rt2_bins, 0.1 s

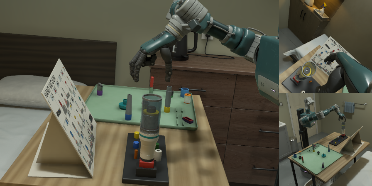R 567 123 309, 0 1 -100, 100 -6 0, 80, tips 15 -1 124, 24 94 126, 7 94 126, -9 40 65, -21 39 59. Base. Camera 880 1192 615, -24 -92 -31, -97 23 7

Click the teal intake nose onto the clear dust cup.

0 126 109 126 128 128 129 44 128 128 128 128 128 128 128 128 128 128 129 128 128 128 128 128 128 128
